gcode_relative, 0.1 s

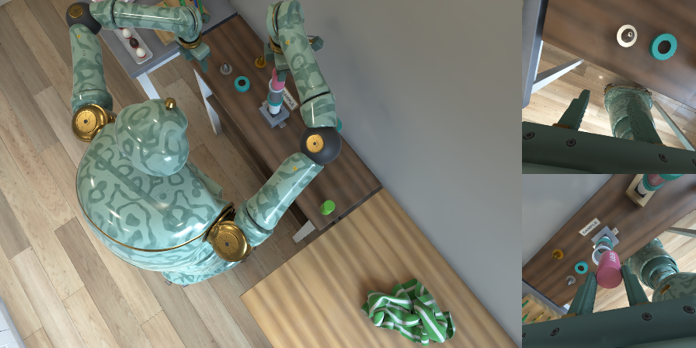R 521 -50 319, 0 0 -100, -68 -73 0, 37. L 464 243 148, 0 1 -100, -9 -100 -1, 56. Base. Camera 56 -340 1203, 21 16 -96, 62 -79 0

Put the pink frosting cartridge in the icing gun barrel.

T1 G91 G1 X2.4 Y4.7 Z-1.5 A0.0 B0.0 C0.0 S34.9
